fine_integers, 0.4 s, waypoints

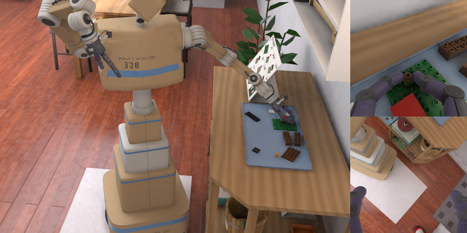R 370 -193 1287, 2 40 -92, 91 36 18, 126, tips 0 -74 146, 0 74 147. L 268 777 811, 64 52 -57, 63 -77 1, 11, tips 0 13 145, 0 -14 146. Base. Camera 1832 -320 2058, -79 22 -57, 25 97 2
36988,-19327,128660,-15858,-24175,-5231,12610,0,-7439,14612,0,7364,14674,26763,77695,81145,-23966,-8616,-12492,1123,0,1339,14527,0,-1444,14608,0,0,0

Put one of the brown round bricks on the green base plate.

37010,-19320,128651,-15856,-24172,-5239,12610,0,-7436,14613,0,7360,14675,26826,77752,84122,-23958,-8631,-12488,1885,0,1642,14525,0,-1885,14615,-6,-1,3
